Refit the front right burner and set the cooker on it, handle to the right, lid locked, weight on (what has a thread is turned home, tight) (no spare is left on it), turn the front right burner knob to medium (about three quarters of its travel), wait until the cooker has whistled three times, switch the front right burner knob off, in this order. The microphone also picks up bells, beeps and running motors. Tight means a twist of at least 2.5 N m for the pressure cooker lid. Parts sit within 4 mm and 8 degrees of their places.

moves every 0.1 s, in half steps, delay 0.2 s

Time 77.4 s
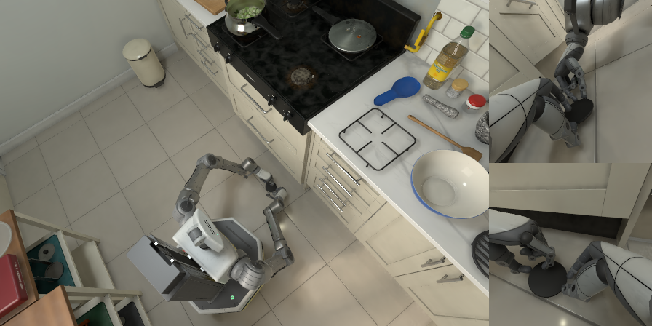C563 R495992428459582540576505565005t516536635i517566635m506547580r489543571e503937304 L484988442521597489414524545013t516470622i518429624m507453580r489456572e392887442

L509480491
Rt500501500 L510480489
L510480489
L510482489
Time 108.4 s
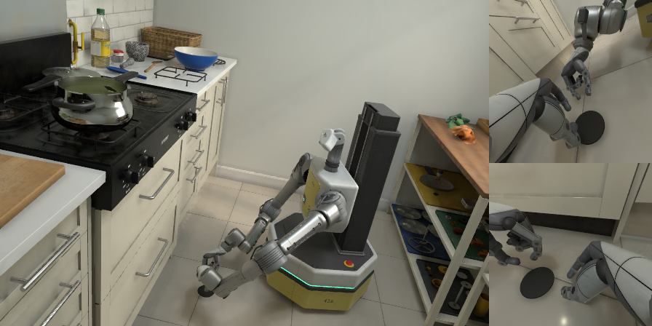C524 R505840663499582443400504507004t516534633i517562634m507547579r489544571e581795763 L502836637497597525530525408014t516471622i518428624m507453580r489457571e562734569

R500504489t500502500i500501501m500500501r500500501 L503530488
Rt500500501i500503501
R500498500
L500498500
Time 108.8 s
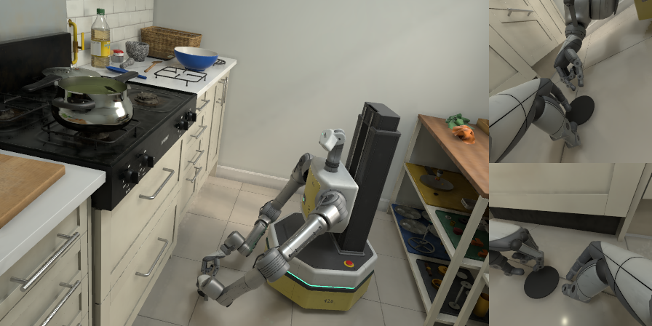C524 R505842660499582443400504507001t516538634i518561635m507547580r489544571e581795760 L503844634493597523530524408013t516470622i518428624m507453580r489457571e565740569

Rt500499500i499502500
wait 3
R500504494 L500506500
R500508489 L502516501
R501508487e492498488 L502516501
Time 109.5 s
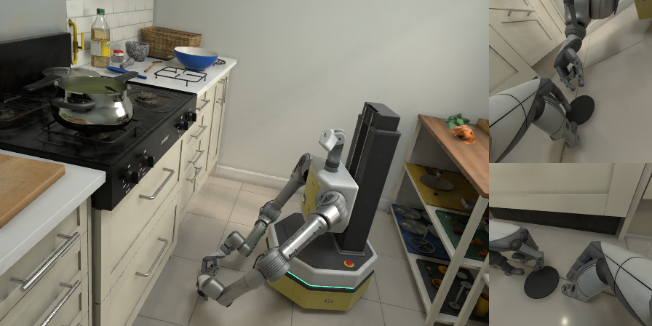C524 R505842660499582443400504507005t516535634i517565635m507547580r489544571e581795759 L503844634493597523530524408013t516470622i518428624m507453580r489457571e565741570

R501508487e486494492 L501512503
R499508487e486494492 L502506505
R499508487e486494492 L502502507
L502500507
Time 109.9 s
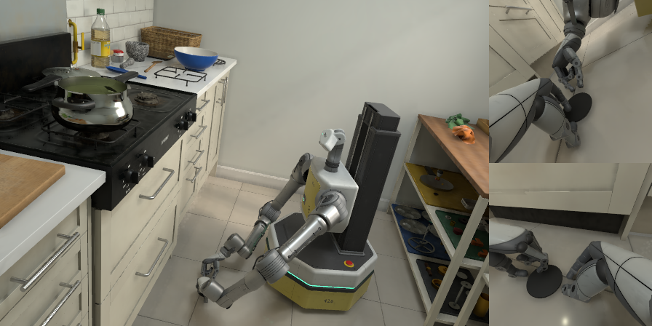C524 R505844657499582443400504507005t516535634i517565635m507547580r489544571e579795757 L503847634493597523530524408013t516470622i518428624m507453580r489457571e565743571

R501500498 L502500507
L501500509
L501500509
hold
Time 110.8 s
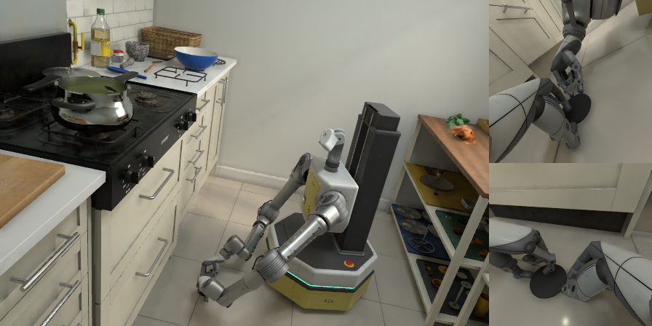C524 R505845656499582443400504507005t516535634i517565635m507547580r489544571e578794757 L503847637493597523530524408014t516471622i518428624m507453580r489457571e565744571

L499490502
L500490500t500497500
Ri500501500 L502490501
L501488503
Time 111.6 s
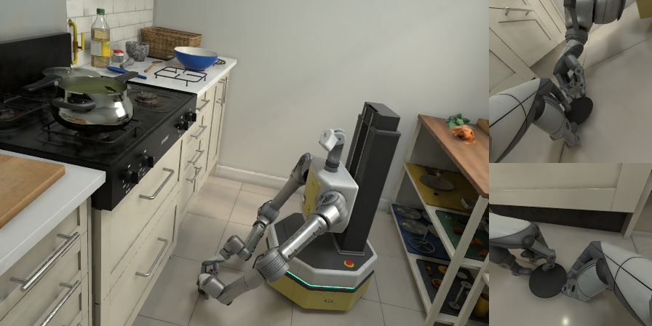C524 R505845656499582443400504507005t516535634i517566635m507547580r489544571e578794757 L503844637493597523530524408014t516471623i518428624m507453580r489457571e565741570

L500480506
L501480509t501497499
L502478512
L501478513
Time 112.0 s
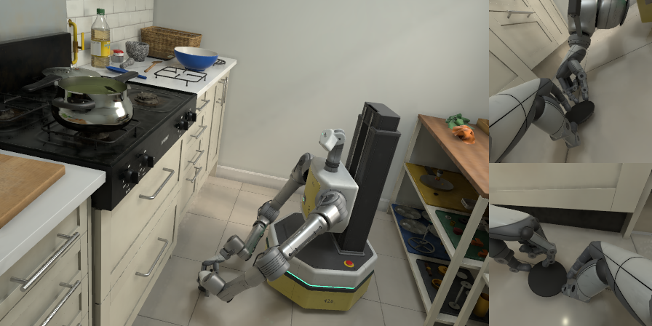C524 R505845656499582443400504508005t516535634i517566635m507547580r489544571e578794757 L503840638493597523530524408014t516471622i518428624m507453580r489457571e564738569

L499480513t501496499
L501482513
L502486512t501496499
Rt500501500i500499500 L502492507
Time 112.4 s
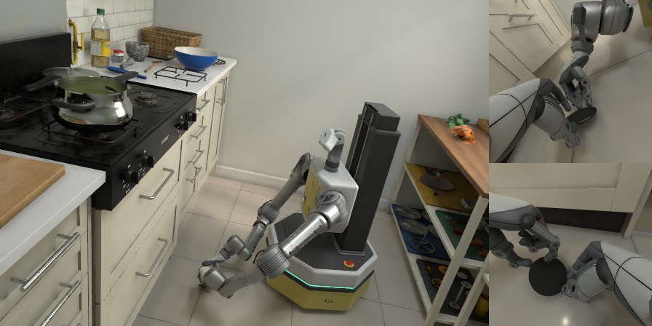C524 R505845656499582443400504507006t516535634i517566635m507547580r489544571e578794757 L503835641493597523530524408013t516470622i518428624m507453580r489457571e564735568

hold
hold
hold
hold
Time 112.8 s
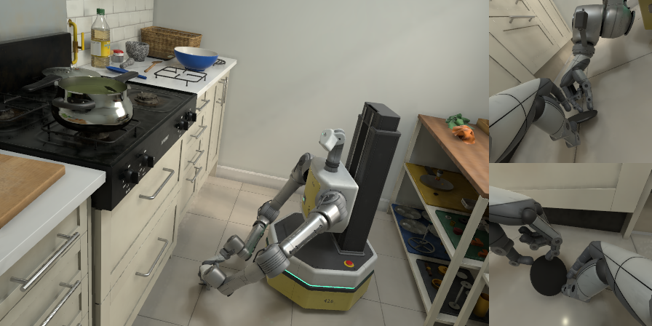C524 R505845656499582443400504507005t516535635i517566636m507547580r489544571e578794757 L503834641493597523530524408012t517469621i518428624m507453580r489457571e564734568

R501498498496500500500 L500498504500504500500t500497500
R501500498491500501500 L501494509502510501500
R500500500489500500500 L502490512502514501500
R500500500487500501500 L503490514502516501500t500498501
R500500500485500500500e507504509 L503490514502516501500
R501500498485500500500 L503490514504518501500
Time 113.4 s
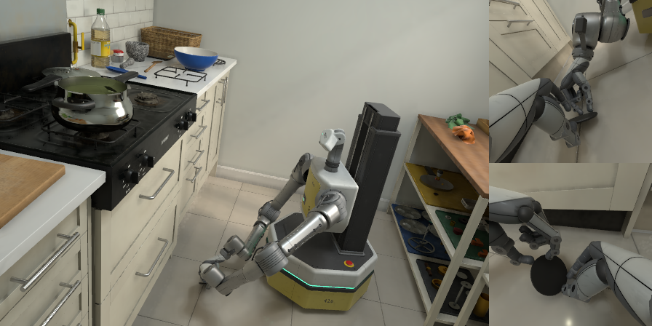C524 R505845656499578437400504507005t516535635i517566636m507547580r489544571e581795758 L504832643495597524522525406012t516469622i518428624m507453580r489457571e561732570

R501500498485500500500e503500510 L502492516504520500500
R501500498485500500500 L502492516503520499500
L505494515502518501500
L503490514502516501500t500501500
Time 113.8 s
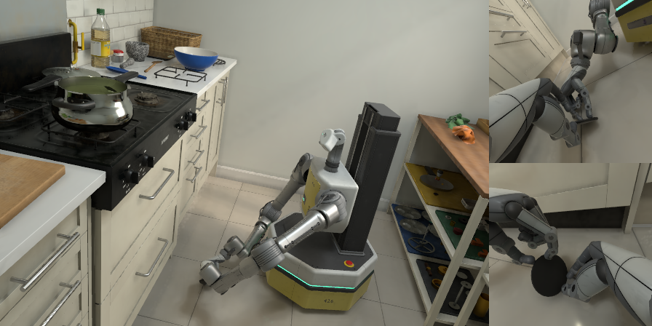C524 R505845656498571430400504507005t516536634i517566636m507547580r489544571e582796760 L504831646498596527510527404012t517469622i518428624m507453580r489457571e557730574

L502492512503514499500
L501494509502512501500t500502500e484494519
L502498507e488498515
L500502504e494504509
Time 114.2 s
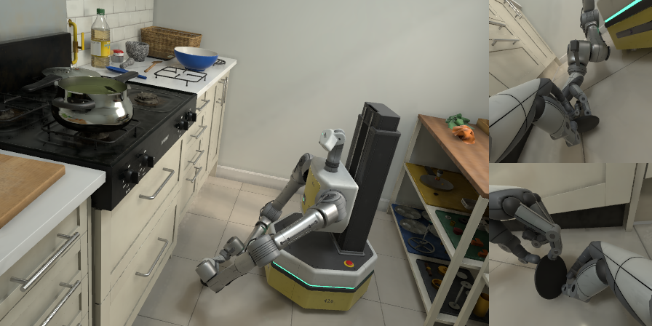C524 R505846656498570428400505507004t516536634i517565635m507547580r489544571e582796760 L505829649501596529499529404012t516469622i518428624m507453580r489457571e553729577

L502508501e498510506
L500508500e500512504
L500504500
hold
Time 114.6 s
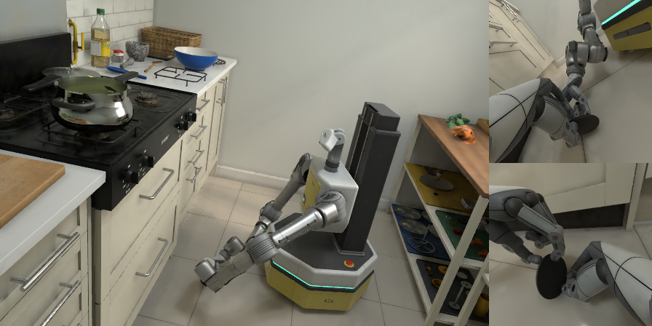C524 R505846656498570428400505507004t516536634i517565635m507547580r489544571e582796760 L505831649501596529497529404013t516470622i518428624m507453580r489457571e553730578

hold
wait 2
L499504502
L501510503
L501514503
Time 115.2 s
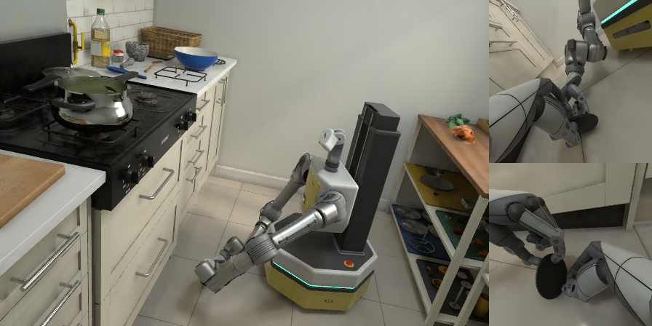C524 R505846656498570428400505507004t516536634i517565635m507547580r489544571e582796760 L505831649501596529497529404013t516470622i518428624m507453580r489457571e553731579

L499514504
L500516504
L501514503
L499510502
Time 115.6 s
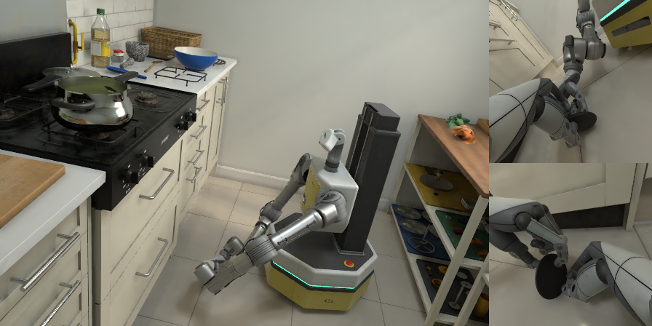C524 R505846656498570428400505507004t516536634i517565635m507547580r489544571e582796760 L505835650501596529497529404013t516470622i518428624m507453580r489457571e553734580

L499504502t500498500i500502500
Lt501495500i501505500
L501500498t501495500
L501500496t500500499i500505500
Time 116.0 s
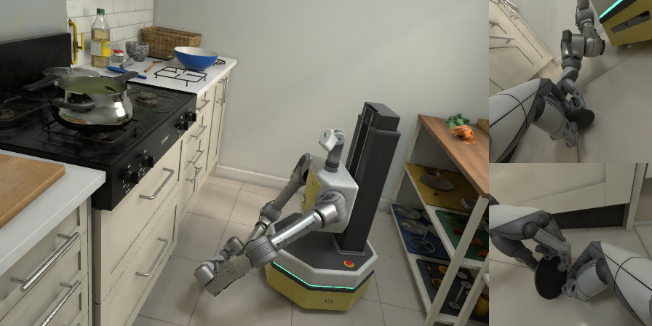C524 R505846656498570428400505507004t516536634i517565635m507547580r489544571e582796760 L505837651501596529497529404012t516469623i518429624m507453580r489457571e553736581

L501500496i500505500
L500498496t500501500i500505500
L500498496i501505500
L500500496i501505500
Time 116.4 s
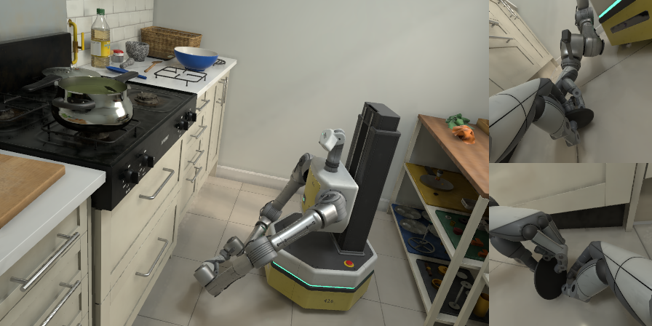C524 R505846656498570428400505507004t516536634i517565635m507547580r489544571e582796760 L505837650501596529497529404008t517469622i518436624m507453580r489457571e553736581

L501500496i501505500
Li500505500
L501498498t500496499i500502499
Lt501492498i501505497m500500497r500500497
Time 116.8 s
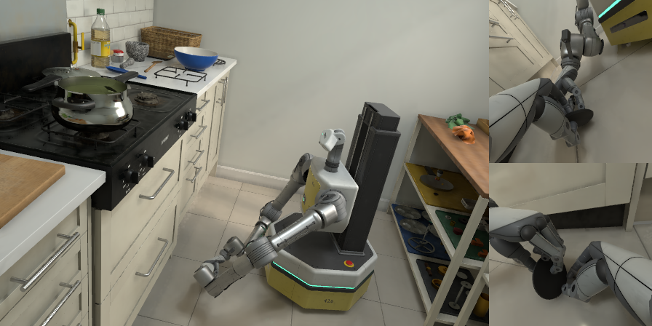C524 R505846656498570428400505507004t516536634i517565635m507547580r489544571e582796760 L505837649501596529497529404005t516469623i520442624m507453580r489457571e553736580

Lt501492498i501505497
L500498500m500500496r500500497
Rt500499500 Lt500494499m500500497r500500497
Lt500494499m500500497r500500497
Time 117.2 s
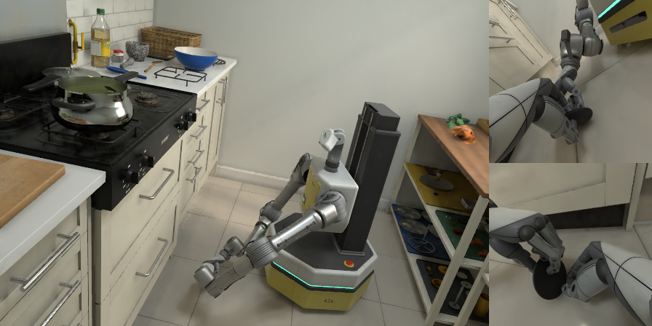C524 R505846656498570428400505507004t516536634i517565635m507547580r489544571e582796760 L505837649501596529497529404000t517465622i520446622m507453578r489457569e553736580

Lt500494498m500500497r500500497
Lt500494498m500500497r500499497
Lt500494498m500500497r500499497
R503494503t500498500i500502500 Lt500494498m500500497r500499497
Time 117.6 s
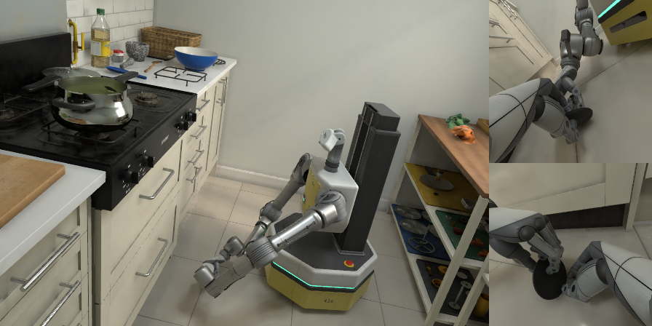C524 R505845656498570428400505507005t516535634i517565635m507547580r489544571e582796760 L505837649501596529497529404000t517465622i520446622m507452574r489456564e553736580

R515478521t499494500i499505500 Lt500495499m500500497
R528462543t499492500i500509500e507492565 Lt500495499i500503499m500500497r500499498
R538450562t499490500i500511500 Lt500495499m500500497
R544442569500498500500t499490500i500511500 Lt500495498i501504498r500498499
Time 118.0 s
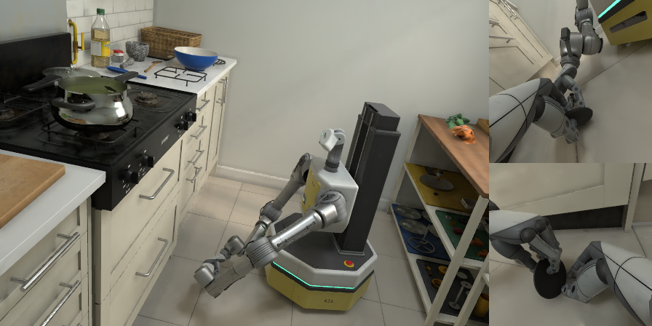C524 R507842659498570428400504507010t515532634i516568635m507547580r489544571e583795767 L505837649501596529497529404000t517464622i520445622m507452570r489455561e553736580

R543438564507492505500t498490500i499511500
R539442554513488510500t498489500i499511500
R523456528518482514500t498489500i500511500e467466551
R509474504524478516500t498489499i500511500e447466524
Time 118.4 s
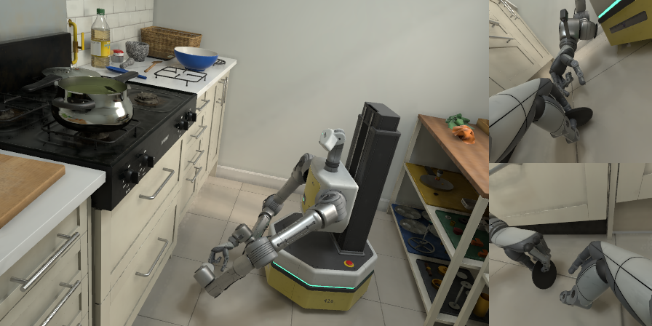C524 R516830673498572431400502504030t513519634i516583635m507547580r489544571e585791785 L505837649501596529497529404000t517464622i520445623m507452568r489453560e553736580

R503484493526478517500t498489499i500510500e444470506
R502484490526478517500t498489500i500510500e447472498
R500484489526478517500t498489500i500510500e448472495
R501484487526478517500t498490500i500511500e450470491
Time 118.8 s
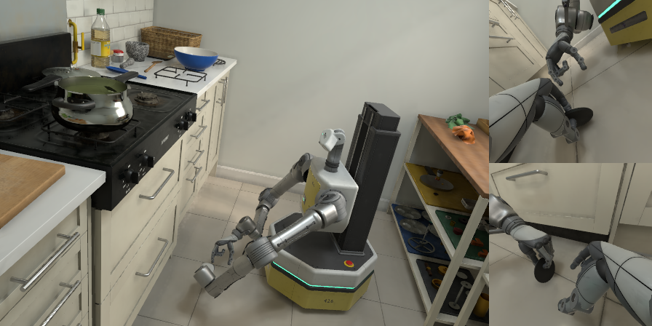C524 R518825675498583444401490489051t511505634i516597636m507547580r489544571e574785788 L505837649501596529497529404000t517464622i520445622m507452568r489453560e553736580

R503486488525480518500t498491499i500510499e452470490
R503486488525480518500t499494499e453472488
R502486490526480517500
R503486488526478517500
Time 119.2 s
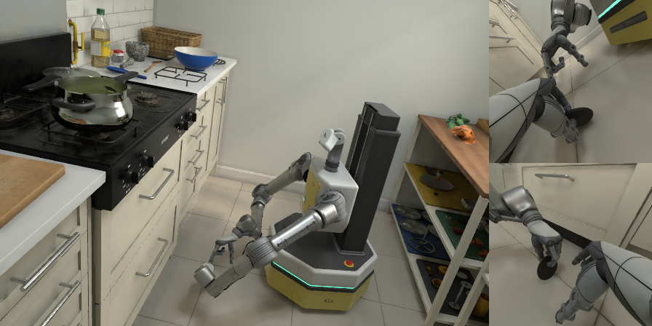C524 R518823673493592461406481471072t509491633i516611634m507547580r489544571e564779786 L505837649501596529497529404000t517464622i520445622m507452568r489453560e553736580

R503486488528478517500
R503486488526480517500
R504486489526480517500
R504488489526478517500
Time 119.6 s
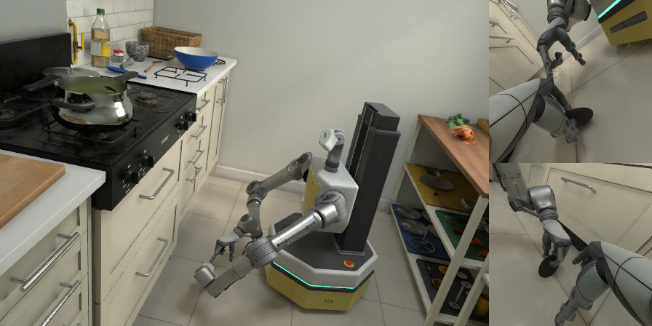C524 R519820671486597478415477452073t509490633i516610635m507547580r489544571e555773782 L505837649501596529497529404000t517464622i520445622m507452568r489453560e553736580

R503488488525478518500e460468476
R503488488525480518500
R504486489526480517500
R504488489526480517500
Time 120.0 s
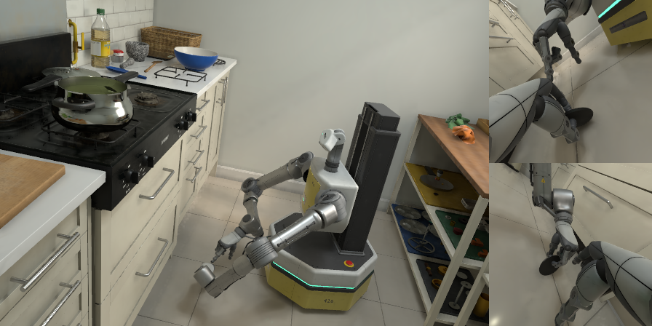C524 R519818669473596496429477433073t509490633i516610635m507547580r489544571e547767776 L505837649501596529497529404000t517464622i520445622m507452568r489453560e553736580

R504488489526480517500
R504488491526480517500
R504488491526480517500
R504490491526480517500e472468467
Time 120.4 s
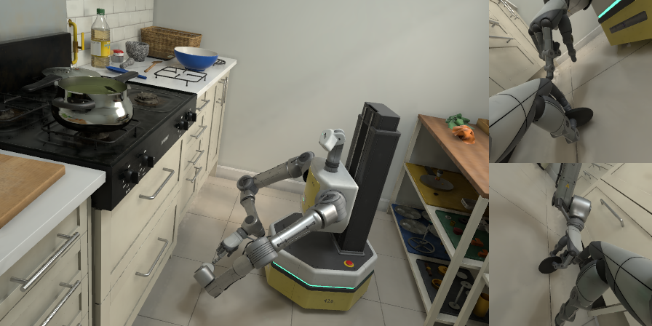C524 R519816668462592508441482421073t509490633i516610635m507547580r489544571e541761770 L505837649501596529497529404000t517464622i520445622m507452568r489453560e553736580

R506490491526478517500e472466467
R504490489526478517500e476470467
R504490489526480517500e479472466
R504490491525480518500e481472467
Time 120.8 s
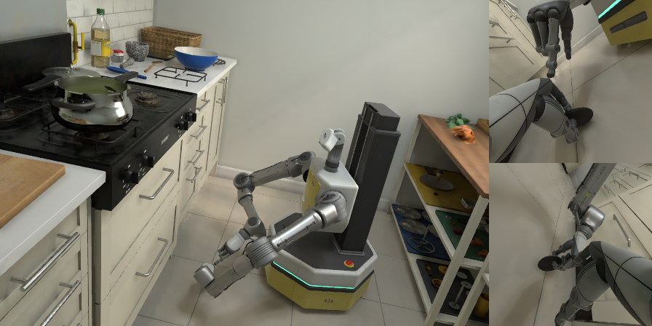C524 R519813666448584518457492410073t509490633i516610635m507547580r489544571e535755763 L505837649501596529497529404000t517464622i520445622m507452568r489453560e553736580

R506490491525480518500e476464463
R505490493526480517500e469444453
R506490491526480517500e469436447
R503490493526480517500e476440447
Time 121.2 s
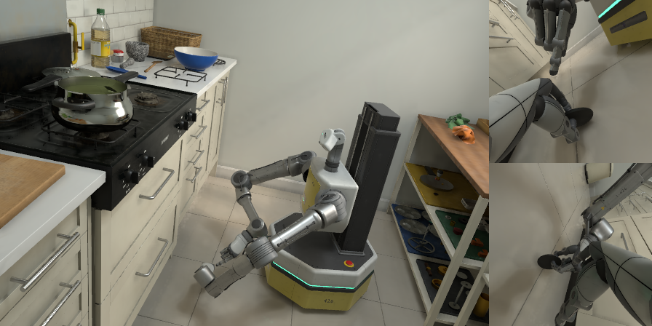C524 R520811664433570524473507404073t509490633i516610635m507547580r489544571e530746754 L505837649501596529497529404000t517464622i520445622m507452568r489453560e553736580

R503490493526480517500e480444447
R503490493524480516500e484442442
R506490491526480517500e487440439
R506490491526480517500e492436432
